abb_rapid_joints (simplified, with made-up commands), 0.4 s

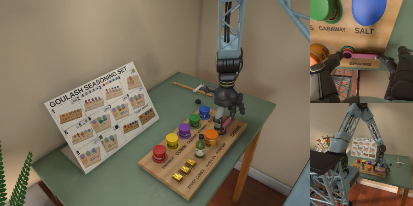R joints -1 44 -28 125 39 26 28, 501 -199 50, -12 -1 -99, 9 -100 0, 105, tips 0 -67 176, 30 109 170, 0 62 178, -30 105 171. Torso joints 645. Camera 166 518 686, 60 -55 -58, -70 -72 -5
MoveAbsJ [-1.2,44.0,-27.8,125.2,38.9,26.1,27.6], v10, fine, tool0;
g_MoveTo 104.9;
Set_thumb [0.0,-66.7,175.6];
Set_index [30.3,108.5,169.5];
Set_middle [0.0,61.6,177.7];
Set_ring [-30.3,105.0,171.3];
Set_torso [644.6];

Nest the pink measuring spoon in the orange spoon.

MoveAbsJ [-1.2,44.0,-27.7,125.2,38.9,26.1,27.6], v10, fine, tool0;
g_MoveTo 108.8;
Set_thumb [0.0,-68.5,175.6];
Set_index [30.3,108.2,169.7];
Set_middle [0.0,63.9,177.7];
